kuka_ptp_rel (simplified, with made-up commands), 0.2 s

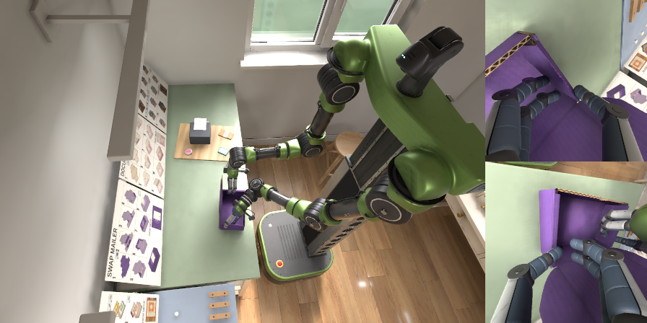R joints 0 -6 97 -8 -82 -86, 455 -163 82, 16 53 -83, -3 85 53, 11, tips 0 -14 144, 12 15 147, -12 15 147. L joints -52 12 53 -80 -85 -62, 492 7 57, 53 34 -77, 58 51 63, 28, tips 0 20 146, 12 -34 147, -12 -15 145. Torso joints 776. Base. Camera 591 453 1387, -15 -51 -85, -98 18 6

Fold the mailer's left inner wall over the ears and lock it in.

R: GRIP(45.9)
L: PTP_REL {A1 -0.18, A2 -0.61, A3 0.73, A4 -0.76, A5 1.63, A6 -2.50}
L: GRIP(13.8)
